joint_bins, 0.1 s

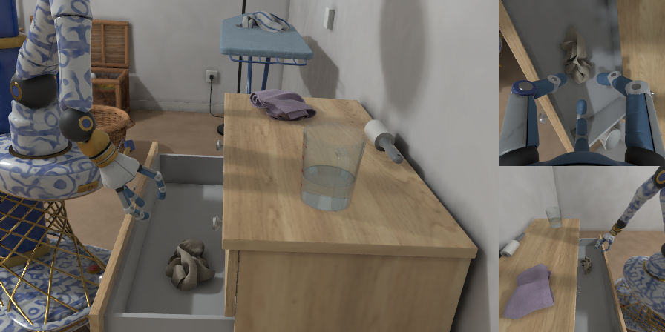R joints -8 26 -22 133 80 44 -84, 451 62 201, 27 51 -82, 96 -4 29, 52, tips 0 -34 146, 30 17 146, -29 17 146. Torso joints 323. Camera 1305 -569 781, -60 69 -41, 73 68 7

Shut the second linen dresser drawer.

135 127 126 129 122 132 110 86 128 127 128 129 128 128 128 128 128 128
